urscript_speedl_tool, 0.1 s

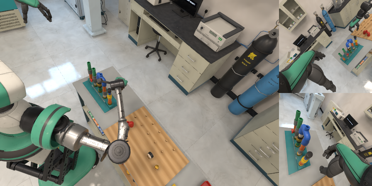R -22 844 596, -2 100 2, 16 -2 99, 33, tips 15 22 124, 24 71 125, 6 71 125, -10 40 66, -21 39 59. L -475 546 796, 0 100 0, -92 0 -38, 96, tips 15 12 123, 21 -106 124, 4 -106 125, -13 -107 122, -28 -104 102. Base. Camera 1111, 12 82 56, 99 -15 0

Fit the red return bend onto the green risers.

speedl(in_tool([-0.118, -0.135, 0.143, 0.03, -0.05, -0.65]), a=5) # right
rq_move(165) # right
set_thumb([0.000, 0.000, 0.000]) # right
set_index([0.000, 0.000, 0.000]) # right
set_middle([0.000, 0.000, 0.000]) # right
set_ring([0.000, 0.000, 0.000]) # right
set_little([0.000, 0.000, 0.000]) # right
speedl(in_tool([0.000, 0.000, 0.000, 0.00, 0.00, 0.00]), a=5) # left
rq_move(0) # left
set_thumb([0.000, 0.000, 0.000]) # left
set_index([0.000, 0.000, 0.000]) # left
set_middle([0.000, 0.000, 0.000]) # left
set_ring([0.000, 0.000, 0.000]) # left
set_little([0.000, 0.000, 0.000]) # left
set_base([0.000, 0.000, 0.00])
